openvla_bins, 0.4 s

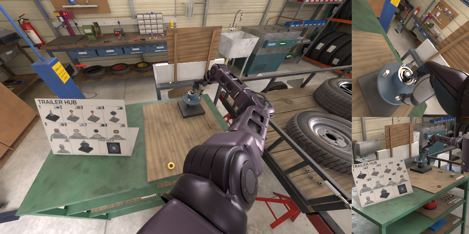R 136 -152 738, 0 68 74, -61 -58 54, 26, tips 13 15 104, 11 70 105, 6 37 62, -8 34 55, -18 33 50. Base. Head -57 47. Camera 1464, 0 -68 -73

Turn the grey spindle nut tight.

128 124 131 129 129 129 50 128 128 128 128 125 127 128 128 128 128 128 128 128 128 128 128 128 128 128 128
